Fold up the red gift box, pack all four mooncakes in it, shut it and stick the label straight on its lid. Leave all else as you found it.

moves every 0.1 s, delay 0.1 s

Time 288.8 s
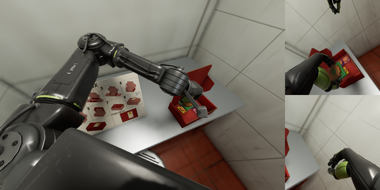C553 R633565294525591534553458574002t515538625i524556626m506555626r490540566l479539559e622591216 L556598309506599509411509456053t515487625i524419626m507420625r490458556l478458551e468546331 E521553

L533539498496498512500
L533535505501499508500
L533528516507501502500e530521487
L527528520508502499500e518537489
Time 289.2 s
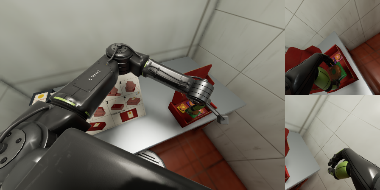C553 R632565294525591534553458574002t515538625i524556626m506555626r490540566l479539559e622591216 L571614310490599507411495454053t515487625i524419626m507420625r490458556l478458551e485553325 E521553

L516535516507501498500e509551489
L507540510505501498500e501555488
L502542505e497555485
L499538502e496545485
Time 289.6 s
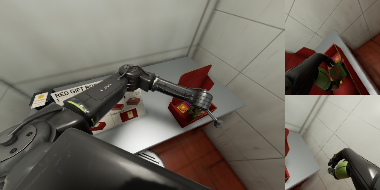C553 R632565294525591534553458574002t515538625i524556626m506555626r490540566l479539559e622591216 L579631315492598515410499456053t515487625i524419626m507420625r490458556l478458551e487576319 E521553

L497530501
L497522501
L498516500e500513494
L499509500e502511494
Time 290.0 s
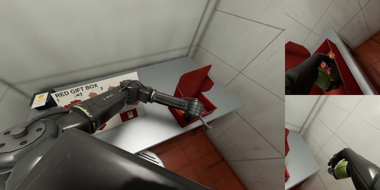C553 R632565294525591534553458574002t515538625i524556626m506555626r490540566l479539559e622592216 L578644316492598516410500456053t515487625i524419626m507420625r490458556l478458551e486585316 E521553

L499502499500500500500
hold
hold
L498499500
Lt501490499i500506499m499505499
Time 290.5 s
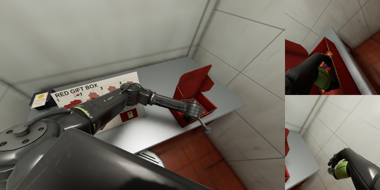C553 R632565294525591534553458574002t515538625i524556626m506555626r490540566l479539559e622591216 L578645316492598516410500456053t515487625i524419626m507420625r490458556l478458551e486587315 E521553

Lt500501500i500501500m500501500
Lt500502500i500498500m500498500
Lt500503500i500495500m500495500
Lt500507500i500491500m500490500r500501502l500501501
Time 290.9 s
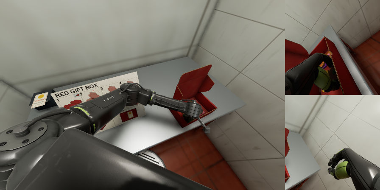C553 R632565294525591534553458574002t515538625i524556626m506555626r490540566l479539559e622591216 L578645316492598516410500456057t515490625i524417626m506418625r490458556l478458551e486587315 E521553

Li500493500m500492500r500503503l501502504
Li500497500m500496500r500501506l500501503
Lt500501500r500500504l501502505
Lr500500503l500500503
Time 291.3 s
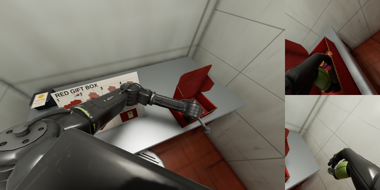C553 R632565294525591534553458574002t515538625i524556626m506555626r490540566l479539559e622591216 L578645316492598516410500456071t515496625i524410626m506410625r490460561l478459554e486587315 E521553

Lr500500502l500500503
Lr500500502l500500502
Lr500500502
Lr500500502
Lr500500502l501500501
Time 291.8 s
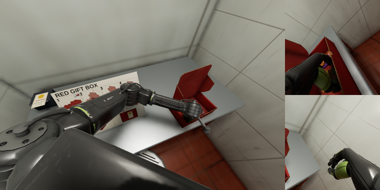C553 R632565294525591534553458574002t515538625i524556626m506555626r490540566l479539559e622591216 L578645316492598516410500456071t515496625i524410626m506410625r490460566l479460559e486587315 E521553

hold
L498499500l500501501
L497499500
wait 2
Ll501500500
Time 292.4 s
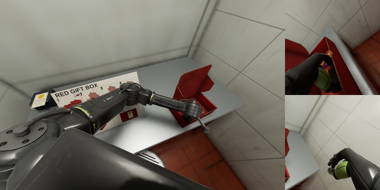C553 R632565294525591534553458574002t515538625i524556626m506555626r490540566l479539559e622591216 L578645316492598516410500456071t515496625i524410626m506410625r490460566l478461560e485587316 E521553

L499497499
L499490499
L499480499
L499471499
L499465500
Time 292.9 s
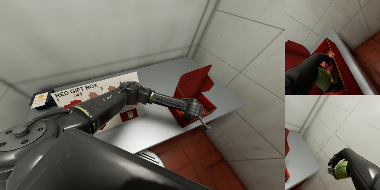C553 R632565294525591534553458574002t515538625i524556626m506555626r490540566l479539559e622591216 L578640316492598516410500456071t515496625i524410626m506410625r490460566l479461560e485584317 E521553

L499458500
L499453500500499499500e503475509
L499452504498497496500e498467513
L500454510497496492500e493470513
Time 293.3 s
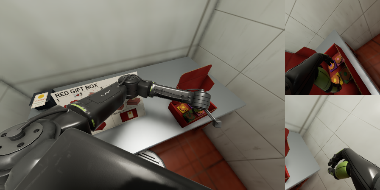C553 R632565294525591534553458574002t515538625i524556626m506555626r490540566l479539559e622591216 L578621316494599516411501455071t515496625i524410626m506410625r490460566l479461560e485573322 E521553

L501455514496494489500e490481510
L501456515494493487500e488489508
L500456516494493486500
L501457516495493486500
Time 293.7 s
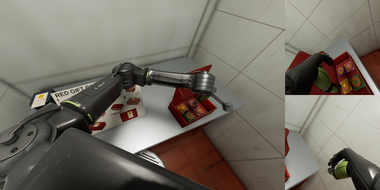C553 R632565294525591534553458574002t515538625i524556626m506555626r490540566l479539559e622591216 L580602322510599508417513446071t515496625i524410626m506410625r490460566l479461560e480566326 E521553

L501457516495493486500
L501457516495492486500
L501457516495492486500
L501457516495493486500e495492503
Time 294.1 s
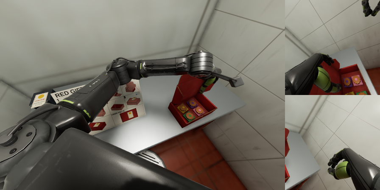C553 R632565294525591534553458574002t515538625i524556626m506555626r490540566l479539559e622591216 L582583329530595503428525435071t515496625i524410626m506410625r490460566l479461560e476564328 E521553

L501457516495493486500e495491503
L501459514495493486500e497493502
L500467511496494489500
L500476508497496492500
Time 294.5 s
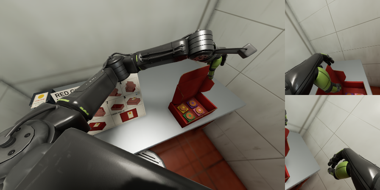C553 R632565294525591534553458574002t515538625i524556626m506555626r490540566l479539559e622591216 L583565336549587500441533426071t515496625i524410626m506410625r490460566l479461560e475560329 E521553

L499487504
hold
L498499500
hold
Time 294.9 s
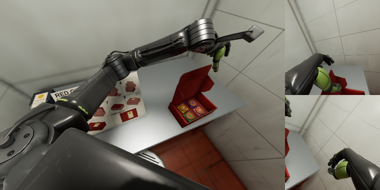C553 R632565294525591534553458574002t515538625i524556626m506555626r490540566l479539559e622591216 L584560338553585500444534424071t515496625i524410626m506410625r490460566l479461560e475560329 E521553

E499500
E484501
E456503
E423505
E396506
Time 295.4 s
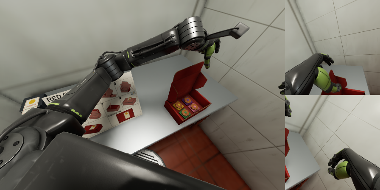C554 R621565313519591537541458581002t515538625i524556626m506555626r490540566l479539559e623591234 L566560350552585508457534417071t515496625i524410626m506410625r490460566l479461560e460560324 E512553

E385506
E392506
L499498499500499499500 E417505
hold
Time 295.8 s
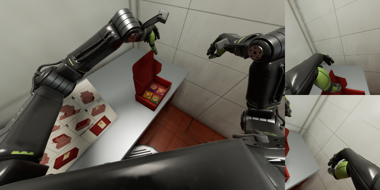C556 R571564359500591542500458591002t515538625i524556626m506555626r490540566l479539559e608591289 L505559366543585531500534406071t515496625i524410626m506410625r490460566l479461560e423559295 E485555

L500499498500500500500
hold
hold
hold
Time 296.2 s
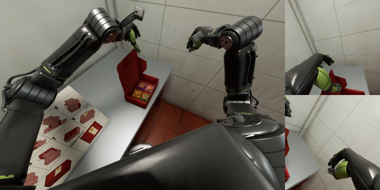C556 R561564363497591542493458591002t515538625i524556626m506555626r490540566l479539559e603590297 L495559366541585534507534406071t515496625i524410626m506410625r490460566l479461560e418559289 E481555

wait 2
B500499501
B499496504
B498491510
B497485517
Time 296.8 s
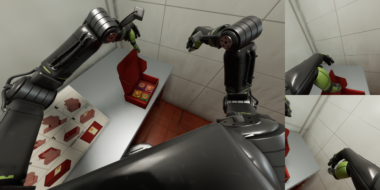C556 R561564363497591542493458591002t515538625i524556626m506555626r490540566l479539559e604590297 L496559366541585534507534406071t515496625i524410626m506410625r490460566l479461560e419559290 E481555

B496478524
L501499499 B495472530
B494468536
B493463542
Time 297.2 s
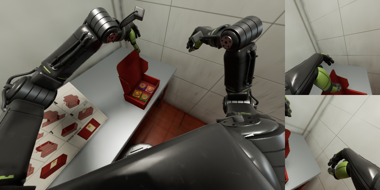C556 R561564364497591542493458591002t515538625i524556626m506555626r490540566l479539559e604591297 L496559366541585534507534406071t515496625i524410626m506410625r490460566l479461560e419559290 E481555

B493458547
B493454551
B492450555
B491447558
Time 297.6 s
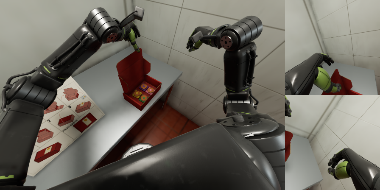C556 R561564364497591542493458591002t515538625i524556626m506555626r490540566l479539559e604591297 L496559367541585534507534406071t515496625i524410626m506410625r490460566l479461560e419559290 E481555

B491445561
B491443564
B491441566
B491439567
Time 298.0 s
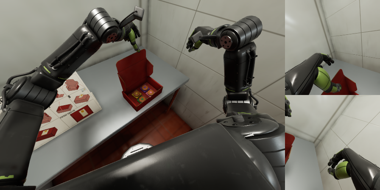C556 R561564364497591542493458591002t515538625i524556626m506555626r490540566l479539559e603590297 L495559367541585534507534406071t515496625i524410626m506410625r490460566l479461560e418559290 E481555

B491439568
B491440567
B491441565
B491442564
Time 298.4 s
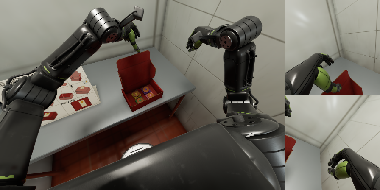C556 R561564364497591542493458591002t515538625i524556626m506555626r490540566l479539559e603590297 L495559367541585534507534406071t515496625i524410626m506410625r490460566l479461560e418559290 E481555

B492444563
B492447559
B492449556
B492453552
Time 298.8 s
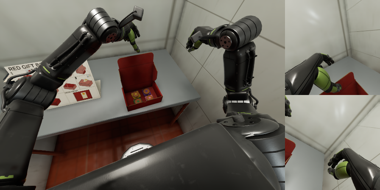C556 R561564364497591542493458591002t515538625i524556626m506555626r490540566l479539559e603590297 L495559367541585534507534406071t515496625i524410626m506410625r490460566l479461560e418559290 E481555

B493458547
B493462542
B494467537
B495473531
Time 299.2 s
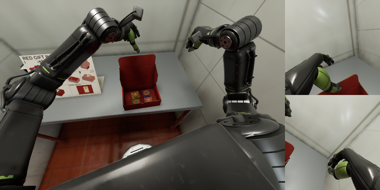C556 R560564363497591542493458591002t515538625i524556626m506555626r490540566l479539559e602590297 L495559366541585534507534406071t515496625i524410626m506410625r490460566l479461560e417559289 E481555

B496478524
B497483518
B498489512
B499496506
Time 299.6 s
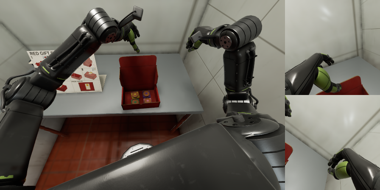C556 R560564363497591542493458591002t515538625i524556626m506555626r490540566l479539559e602590297 L495559366541585534507534406071t515496625i524410626m506410625r490460566l479461560e417559289 E481555

hold
hold
hold
hold
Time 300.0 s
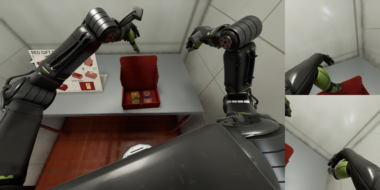C556 R561564363497591542493458591002t515538625i524556626m506555626r490540566l479539559e604590297 L495559366541585534507534406071t515496625i524410626m506410625r490460566l479461560e418559289 E481555

hold
hold
hold
hold
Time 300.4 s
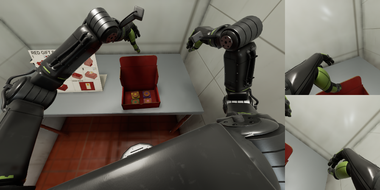C556 R561564363497591542493458591002t515538625i524556626m506555626r490540566l479539559e603590297 L495559366541585534507534406071t515496625i524410626m506410625r490460566l479461560e418559289 E481555

R495512500500492501500t500491500i500508500m500509500 L497509496t500491500i500508500m500510500
R493525503499485502500t500479500i500517500m500517499 L497518495t500489500i500511500m500512500
R493530504499483502500t500469500i501529500m500529500 L497517495500500499500t500489500i500511500m500512500
R492530503500482502500t500474500i499524500 L498510496t500490500i500511500m500512500
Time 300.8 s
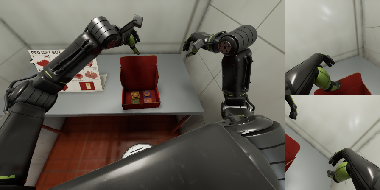C556 R558573365488591539478459589039t515519625i524573626m507573625r490540566l479539559e602598290 L494565365541585534507534406050t515486625i524420626m506422625r490460566l479461560e416564288 E481555

R492530503500482503500i499517499m500518500 Lt500491500i500511500m500505500
R492529503499483503500 L499500498t500492500i500506500m500505500
R491529503499483502500 Lt500497500i500504500m500503500
R491529504500482502500 Lm500502500
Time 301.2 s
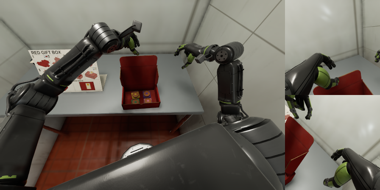C556 R554587367475591533457459580072t515503625i523590625m507591625r490540566l479539559e599605283 L494566365542584534507534406032t515477625i524430626m506430625r490460566l479461560e416565288 E481555

R491530504500482502500 Lt500494499i500505499m500504499r500500499l500500499
R492530504499482502500 Lt500498500i500500499m500501500r500500501l500499500
R492530503499482503500 Li500499500r500500501l500499500
R491529504500483503500e490505506 Lr500500501l500500501
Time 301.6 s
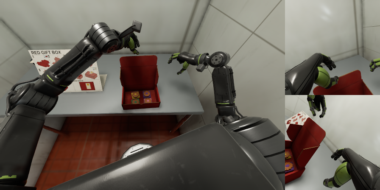C556 R550601368463590523438458566072t515503625i523590625m507591625r490540566l479539559e597608281 L494566365542584534507534406028t515475625i524432625m506432625r490460567l479460560e416565288 E481555

R491529504500483502500e488504510 Ll500501500
R490529504499482502500 Lr500500499
R490529504499482502500
R491529504500483502500
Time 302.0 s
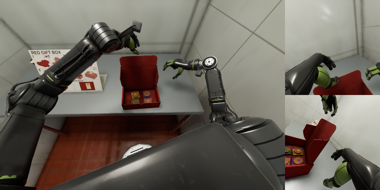C556 R546614370455589511424456547072t515503625i523590625m507591625r490540566l479539559e592608287 L494566365542584534507534406028t515475625i524431626m506431625r490460566l479461560e416565288 E481555

R491530504500483502500
R491529504499483502500
R493522503500486501500
R495514501500490501500
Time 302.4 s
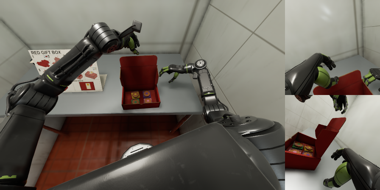C556 R542627372451587498416453528072t515503625i523590625m507591625r490540566l479539559e587606296 L494566365542584534507534406028t515475625i524431626m506431625r490460566l479461560e416565287 E481555

R497507499
hold
hold
hold
